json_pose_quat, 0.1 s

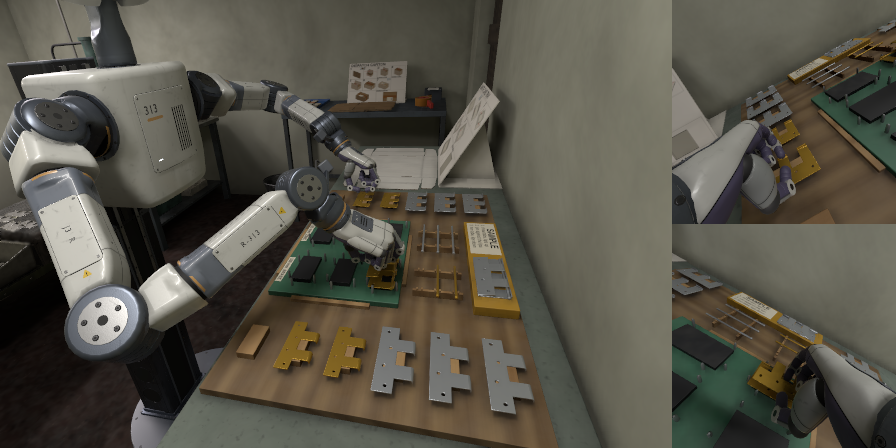R 585 -99 900, 4 27 -96, 100 5 5, 9, tips 17 30 107, 18 64 108, 6 45 63, -10 42 56, -22 42 51. L 497 278 887, 7 -25 -97, -99 6 -9, 4, tips 17 -33 106, 18 -61 108, 7 -43 74, -10 -40 66, -22 -39 59. Base. Camera 669 -704 1296, -23 86 -45, 97 22 -6
{"right": {"position": [0.585, -0.099, 0.900], "rotation": [0.079, -0.681, -0.719, -0.110], "gripper": 0.009, "thumb": [0.017, 0.030, 0.107], "index": [0.018, 0.064, 0.108], "middle": [0.006, 0.045, 0.063], "ring": [-0.010, 0.042, 0.056], "little": [-0.022, 0.042, 0.051]}, "left": {"position": [0.497, 0.278, 0.887], "rotation": [0.060, 0.674, -0.727, 0.116], "gripper": 0.004, "thumb": [0.017, -0.033, 0.106], "index": [0.018, -0.061, 0.108], "middle": [0.007, -0.043, 0.074], "ring": [-0.010, -0.040, 0.066], "little": [-0.022, -0.039, 0.059]}, "base": [0.000, 0.000, 0.000]}

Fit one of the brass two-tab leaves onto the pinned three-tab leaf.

{"right": {"position": [0.584, -0.099, 0.901], "rotation": [0.078, -0.681, -0.719, -0.111], "gripper": 0.000, "thumb": [0.018, 0.038, 0.103], "index": [0.019, 0.056, 0.104]}, "left": {"position": [0.497, 0.277, 0.887], "gripper": 0.009, "thumb": [0.017, -0.027, 0.106], "index": [0.017, -0.067, 0.108]}}
